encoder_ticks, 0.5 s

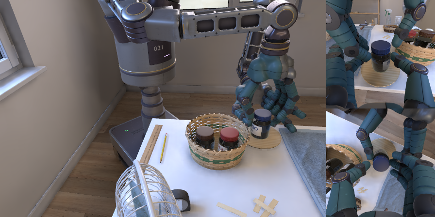R joints 20 103 83 67 68 -94 163, 801 44 119, 0 0 -100, 39 92 0, 74, tips 0 -51 231, 37 51 234, 0 51 234, -37 50 234. L joints 20 83 -6 94 122 70 -101, 793 52 64, 75 -63 -19, -65 -76 0, 64, tips 0 48 232, 37 -140 226, 0 -45 234, -37 -125 232. Torso joints 224. Camera 1239 -660 632, -73 44 -53, 55 83 -8
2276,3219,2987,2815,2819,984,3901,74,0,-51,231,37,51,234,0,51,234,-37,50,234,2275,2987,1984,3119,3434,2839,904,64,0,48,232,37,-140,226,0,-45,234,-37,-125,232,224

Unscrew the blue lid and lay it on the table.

2276,3219,2987,2816,2818,984,3902,49,0,-39,232,37,36,234,0,37,234,-37,36,235,2276,2988,1985,3118,3434,2840,905,50,0,19,224,37,-143,224,0,-2,220,-37,-124,233,224
